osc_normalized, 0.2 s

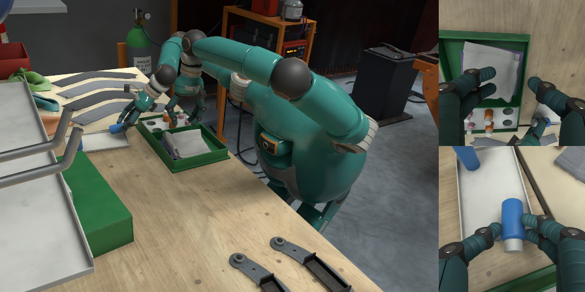R 513 -375 48, 58 -27 -77, -42 -91 -1, 24, tips 0 -21 145, 12 19 146, -12 23 146. L 427 -126 154, 8 -7 -99, 99 -12 9, 39, tips 0 29 145, 12 -28 146, -12 -28 146. Base. Camera 978 697 654, -56 -66 -51, -79 61 7

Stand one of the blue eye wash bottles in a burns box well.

[-0.002, 0.000, 0.030, 0.026, 0.065, -0.014, 0.85, 0.000, 0.000, 0.000, 0.000, 0.000, 0.000, 0.000, 0.000, 0.000, 0.000, 0.000, 0.000, 0.000, 0.000, 0.000, 0.38, 0.000, 0.000, 0.000, 0.000, 0.000, 0.000, 0.000, 0.000, 0.000, 0.000, 0.000, 0.000]
